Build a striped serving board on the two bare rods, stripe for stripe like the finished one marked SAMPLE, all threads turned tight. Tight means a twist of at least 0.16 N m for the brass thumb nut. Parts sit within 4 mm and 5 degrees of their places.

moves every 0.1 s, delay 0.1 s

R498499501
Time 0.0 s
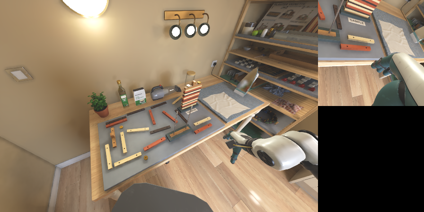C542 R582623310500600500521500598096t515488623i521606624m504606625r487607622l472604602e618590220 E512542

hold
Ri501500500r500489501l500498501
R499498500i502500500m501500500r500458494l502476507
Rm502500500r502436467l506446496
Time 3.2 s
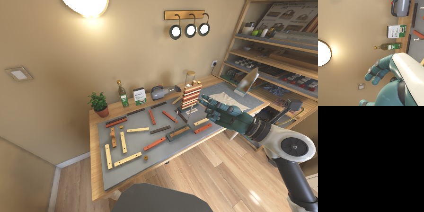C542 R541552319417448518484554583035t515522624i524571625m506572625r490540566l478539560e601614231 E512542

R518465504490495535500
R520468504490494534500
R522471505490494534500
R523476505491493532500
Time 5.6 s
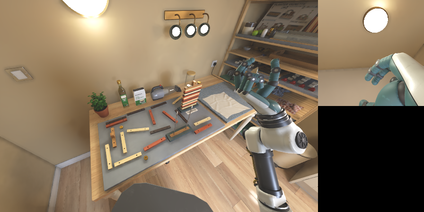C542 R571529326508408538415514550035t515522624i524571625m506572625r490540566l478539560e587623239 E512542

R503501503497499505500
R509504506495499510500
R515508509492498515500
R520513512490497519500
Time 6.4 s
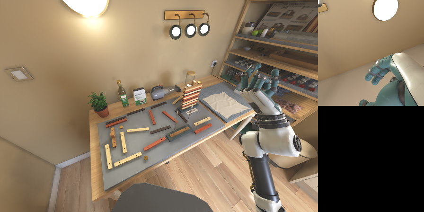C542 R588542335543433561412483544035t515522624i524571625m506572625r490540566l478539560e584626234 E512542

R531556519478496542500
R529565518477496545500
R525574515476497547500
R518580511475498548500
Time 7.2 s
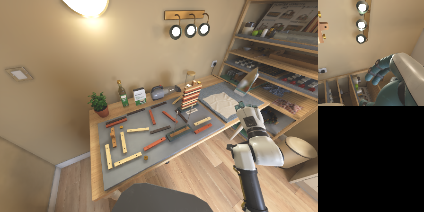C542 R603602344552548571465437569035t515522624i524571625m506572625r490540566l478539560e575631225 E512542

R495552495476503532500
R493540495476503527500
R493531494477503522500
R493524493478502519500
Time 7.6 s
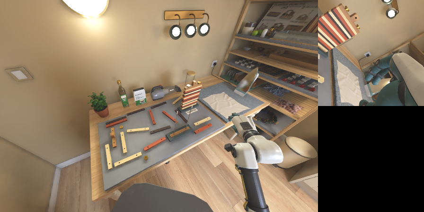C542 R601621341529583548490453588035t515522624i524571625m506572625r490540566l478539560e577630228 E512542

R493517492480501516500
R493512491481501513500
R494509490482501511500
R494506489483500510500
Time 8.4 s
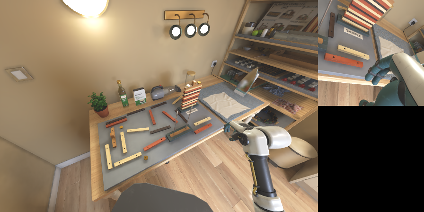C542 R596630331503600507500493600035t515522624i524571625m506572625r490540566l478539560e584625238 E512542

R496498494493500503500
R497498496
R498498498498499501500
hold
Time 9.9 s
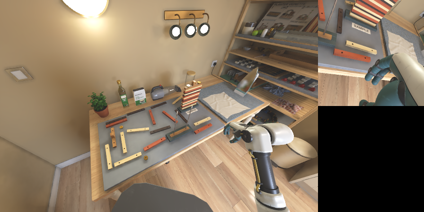C542 R595630330500600500499500600035t515522624i524571625m506572625r490540566l478539560e585625239 E512542

R499524499499500500500e503523498
R499526500e504525498
R499525500e504524497
R499520500e506522498
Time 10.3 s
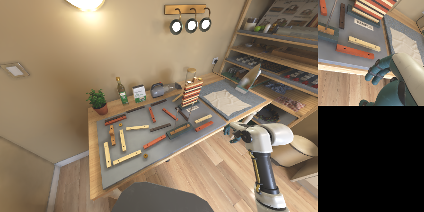C543 R595631328500600499499501600035t515522624i524571625m506572625r490540566l478539560e585626237 E512542

R499511500e509517499
hold
R499497500501500500500
hold
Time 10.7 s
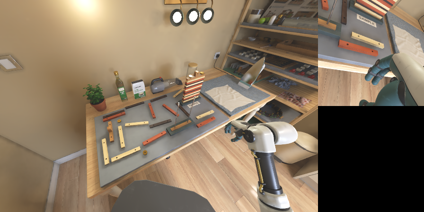C544 R594629326500600500499500600035t515522624i524571625m506572625r490540566l478539560e587623236 E512542

hold
hold
hold
B497503506
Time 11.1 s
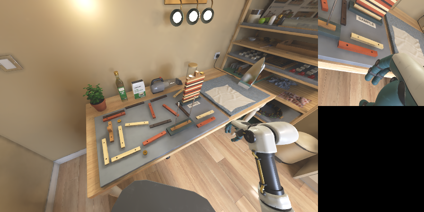C544 R594629326500600500499500600035t515522624i524571625m506572625r490540566l478539560e587623235 E512542

B491508516
B483514529
B476519542
B469524553
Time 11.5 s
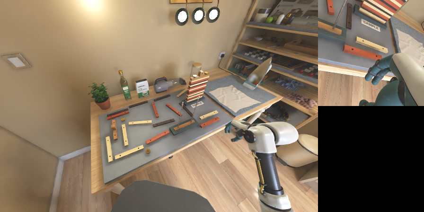C544 R594629325499600500499500600035t515522624i524571625m506572625r490540566l478539560e584623235 E512542

B463528563
B459531571
B457533575
B455534577
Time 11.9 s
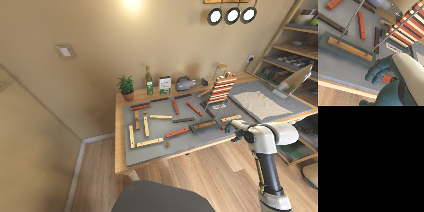C544 R594629326500600500499500600035t515522624i524571625m506572625r490540566l478539560e585623236 E512542

B453535580
B454534579
B456533575
B460530568
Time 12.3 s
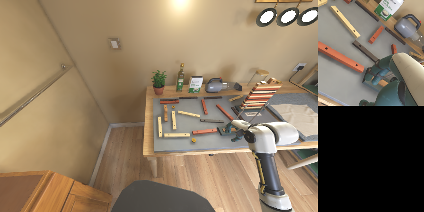C544 R595629326500600500499500600035t515522624i524571625m506572625r490540566l478539560e586623236 E512542

B466527560
B472522550
R500500501 B479517537
B486512524
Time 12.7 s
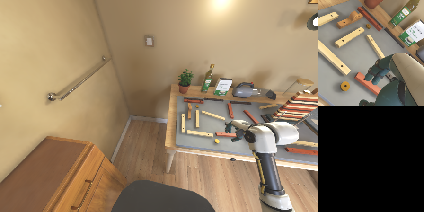C544 R595629326500600500499500600035t515522624i524571625m506572625r490540566l478539560e588623236 E512542

B493506512
hold
hold
hold
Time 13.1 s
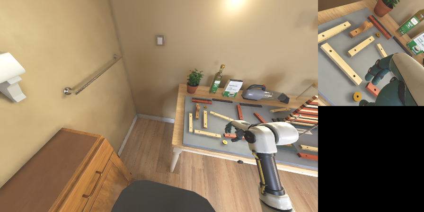C544 R595629326500600500499500600035t515522624i524571625m506572625r490540566l478539560e588623235 E512542

hold
hold
hold
hold
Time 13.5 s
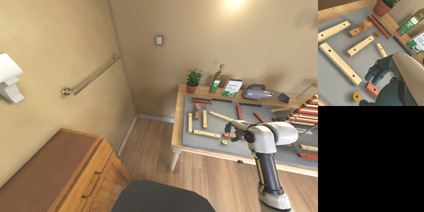C544 R594629326500600500499500600035t515522624i524571625m506572625r490540566l478539560e587623235 E512542

hold
R493502506500494500500
R486505514500488500500
R477510524500479500500
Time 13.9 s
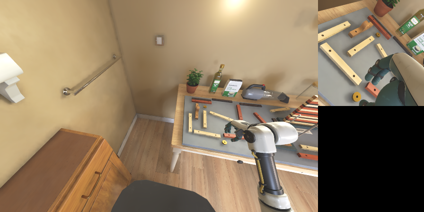C544 R593630328500600500495500600035t515522624i524571625m506572625r490540566l478539560e584624239 E512542

R471513532500472500500
R466516537500466500500
R464517539500464500500
R464518539500464499500
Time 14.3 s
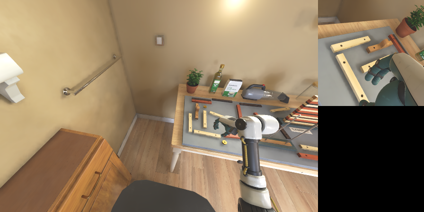C544 R582636340499600499458500591035t515522624i524571625m506572625r490540566l478539560e572625256 E512542

R463517539501464499500
R463517539501464500500
R464516537501465500500
R468515534501468500500
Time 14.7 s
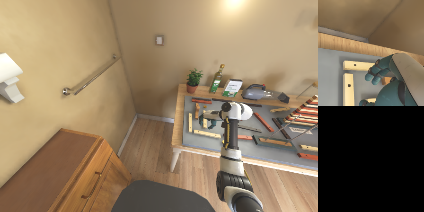C544 R569643355500600499421500561035t515522624i524571625m506572625r490540566l478539560e561616275 E512542

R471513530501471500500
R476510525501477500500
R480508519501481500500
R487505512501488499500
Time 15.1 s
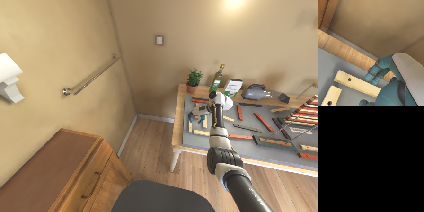C544 R558649366500600500404500529035t515522624i524571625m506572625r490540566l478539560e556602289 E512542

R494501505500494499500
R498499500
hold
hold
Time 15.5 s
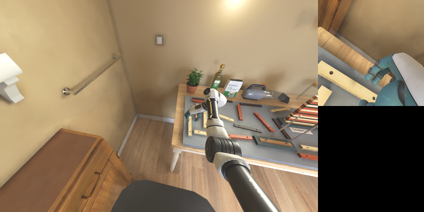C544 R556650368500600500402500521035t515522624i524571625m506572625r490540566l478539560e556599292 E512542

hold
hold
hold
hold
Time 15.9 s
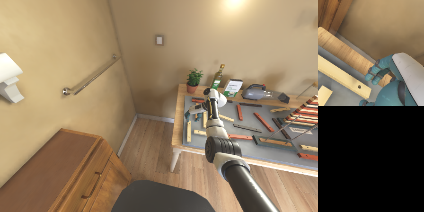C544 R556650368500600500402500521035t515522624i524571625m506572625r490540566l478539560e556599292 E512542

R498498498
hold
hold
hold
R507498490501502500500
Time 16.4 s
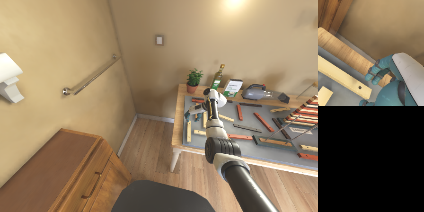C544 R556650368500600500402500521035t515522624i524571625m506572625r490540566l478539560e555599292 E512542

R516498479501505500500
R528499464500509500500
R534498457500511500500
R532499459500510500500
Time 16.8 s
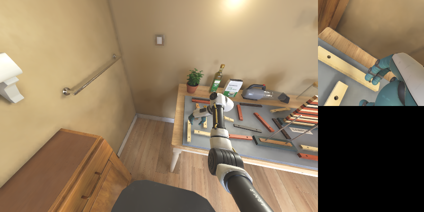C544 R565650357500600501405500531035t515522624i524571625m506572625r490540566l478539560e561612280 E512542

R523498468500507500500
R512499482499504500500
hold
hold
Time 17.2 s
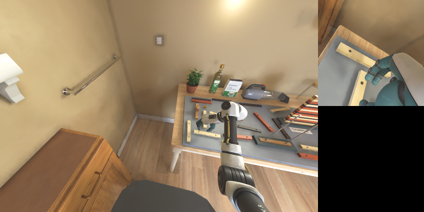C544 R572650349500600500407500537035t515522624i524571625m506572625r490540566l478539560e566617272 E512542

R499498500
hold
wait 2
R500498499
hold
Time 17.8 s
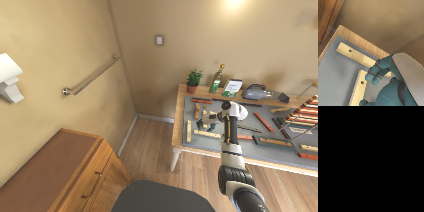C544 R572650349500600500407500537035t515522624i524571625m506572625r490540566l478539560e566617272 E512542

hold
hold
B498500504
B493500518
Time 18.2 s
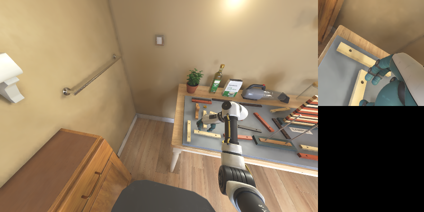C544 R572650349500600500407500537035t515522624i524571625m506572625r490540566l478539560e567617271 E512542

B486500535
B481499548
B480499551
B483500543
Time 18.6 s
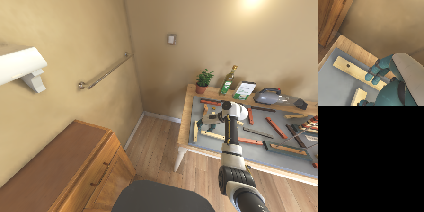C544 R572649348500600500407500537035t515522624i524571625m506572625r490540566l478539560e567617271 E512542

B490500525
hold
hold
hold
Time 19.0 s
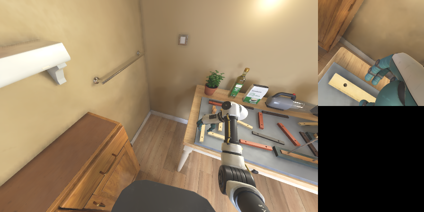C544 R572650349500600500407500537035t515522624i524571625m506572625r490540566l478539560e567617272 E512542

hold
hold
hold
hold
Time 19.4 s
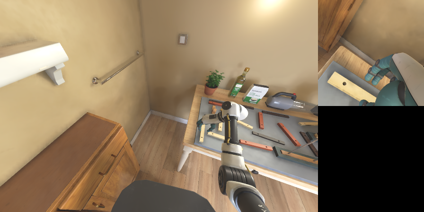C544 R572649349500600500407500537035t515522624i524571625m506572625r490540566l478539560e567617272 E512542

hold
hold
hold
R499499499m500499500
R499507499
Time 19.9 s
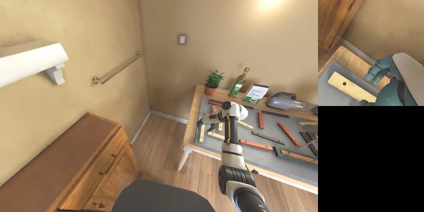C544 R572650349500600500407500537035t515522624i524571625m506572625r490540566l478539560e567617272 E512542

R499515500
R499519500
R499518500
R499514499
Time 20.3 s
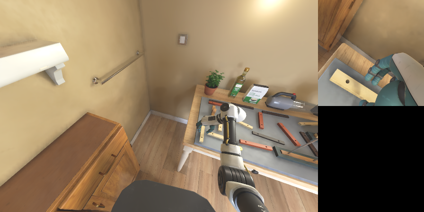C544 R572655349500600500407500537035t515522624i524571625m506571625r490540566l478539560e566618271 E512542

R499510499
hold
hold
hold
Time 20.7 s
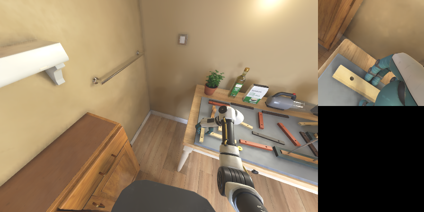C544 R572659349500600500407500537035t515522624i524571625m506571625r490540566l478539560e566618271 E512542

R500499499t500511500i500495500m500490500
R500498499t500505500m500496500
Rt500505500m500496500
Rt500504500i500495500m500495500
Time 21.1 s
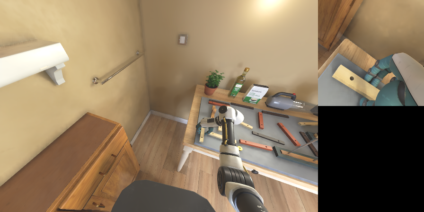C544 R572659349500600500407500537024t515527624i524567625m506566625r490540566l478539560e566618271 E512542

Ri500495500m500496500
Rt500504500i500495500m500495500
Rt501500500i500495500m500501500
Rt501506498i499498499m500498499
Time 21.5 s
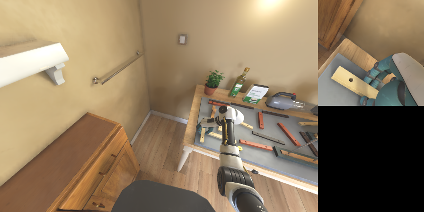C544 R572659349500600500407500537020t515528625i524562626m506563626r490540566l478539560e566618271 E512542

Rt502514496i499495498m500494497r500500498l501500498
Rt502523493i498491497m500490496r500500497
Rt502522493i498490497m500490496l501500497
Ri498489496r500500497
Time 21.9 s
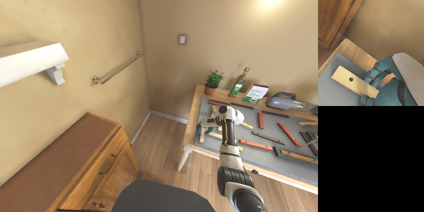C544 R572659349500600500407500537017t515531624i524562625m507563625r490540563l479539557e566618271 E512542

Rm499489496r500500497l501500497
hold
Rr500500497l500500498
Rl500500498
hold
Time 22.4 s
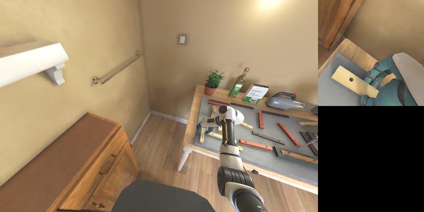C544 R572659349500600500407500537017t515530624i524562625m506562625r490540559l479539554e566618271 E512542

R499493499r500501498l500501498
R499483499
R504472499500503500500
R512465498500506500500r500501499l500501499
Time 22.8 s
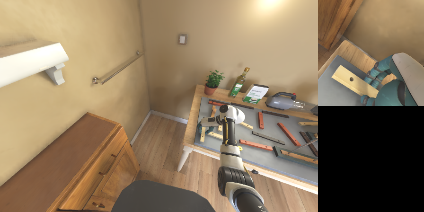C544 R573654349500600500408500538017t515530624i524562625m506562625r490541558l479540552e567618271 E512542

R526461495500511500500
R542459493500517500500
R553459491500521500500r499501499l500501499
R558460490500523500500
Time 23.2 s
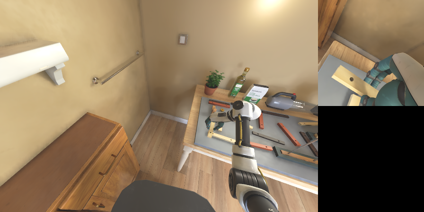C544 R587639347500600500417500556017t515530624i524562625m506562625r490542557l478541551e579615267 E512542

R558461490500524500500
R558462490500524500500
R559462490500525500500
R560462489501525500500
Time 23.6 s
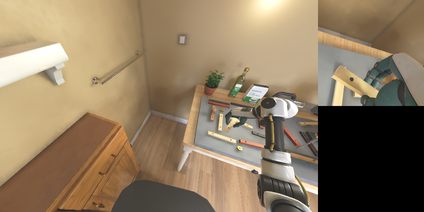C544 R610625343500600500439500579017t515530624i524562625m506562625r490542556l478542551e596607260 E512542

R559462489501524500500
R559461490500524500500
R558461490500524500500
R558460490500524499500
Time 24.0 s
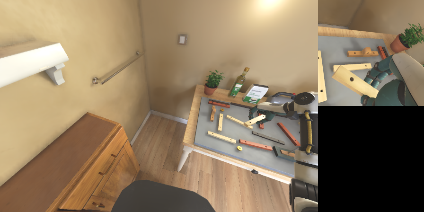C544 R633611340499600500468500595017t515530624i524562625m506562625r490542556l478542551e607596256 E512542

R558459490500524499500
R558458490500524499500
R555460490500523499500t501521493i499490497r500501499
R554461490500522499500
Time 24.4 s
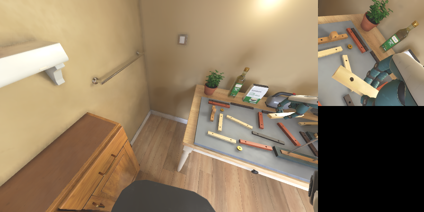C544 R656596336499600500499500600017t515530624i524562625m506562625r490542556l478542551e611584260 E512542

R546466491500519499500
R533474494500514499500
R519484496500508499500
R507491498
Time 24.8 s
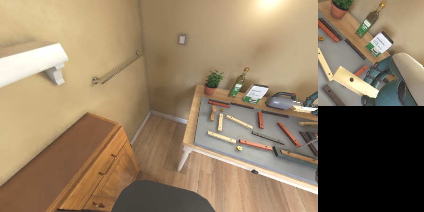C544 R671586334499600500519500598017t514530624i524562625m506562625r490543556l478542550e612572266 E512542

R501496499500501499500
hold
hold
hold
hold
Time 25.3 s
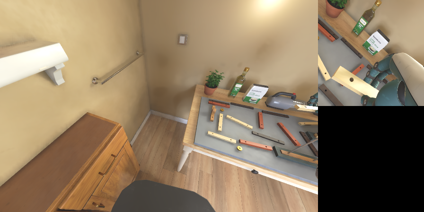C544 R672585334500600500520500598017t514530624i524562625m506562625r490543556l478542550e612572267 E512542

R497498499
R496498498
hold
hold
R498498499
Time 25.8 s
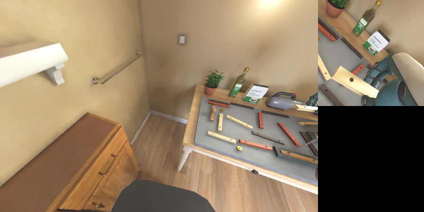C544 R671585334500600500520500598017t514530624i524562625m506562625r490543556l478542550e612573266 E512542

hold
B501500499
B505499489
B512498472
B518496456
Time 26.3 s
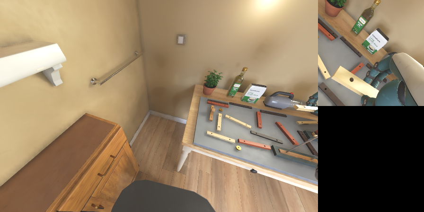C544 R671585334500600500520500598017t514530624i524562625m506562625r490543556l478542550e612572267 E512542

B522495447
B521495450
B516497462
B508499481
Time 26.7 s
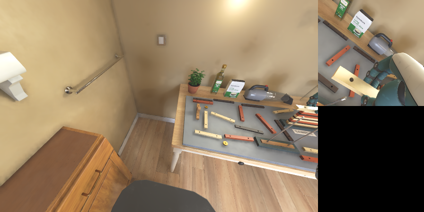C544 R671586334499600500520500598017t514530624i524562625m506562625r490543556l478542550e611572265 E512542

R495495495500500499500
hold
hold
hold
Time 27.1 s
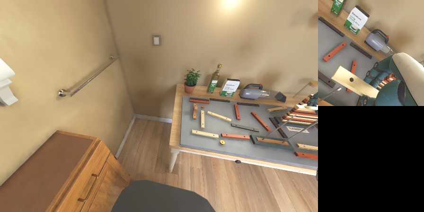C544 R671585333500600500520500598017t514530624i524562625m506562625r490543556l478542550e612573266 E512542

hold
hold
hold
R498497498
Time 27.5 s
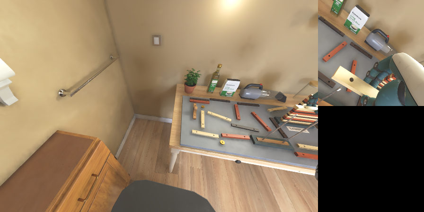C544 R671586334500600500520500598017t514530624i524562625m506562625r490543556l478542550e612573266 E512542

hold
hold
R498506496500501499500
R497513494501501498500t502520493m499489495
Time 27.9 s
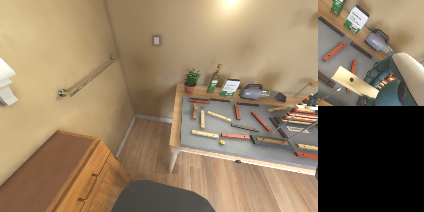C544 R671586333501600500521500598017t514530624i524562625m506562625r490543556l478542550e612573266 E512542

R497515494
R498511496
R498508498
R498506500
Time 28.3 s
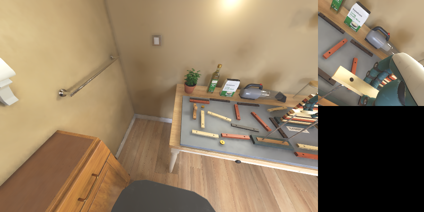C544 R671592332502600501521499598017t514530624i524562625m505562625r490543556l478542550e613579261 E512542

R498506500
R498505499
hold
hold
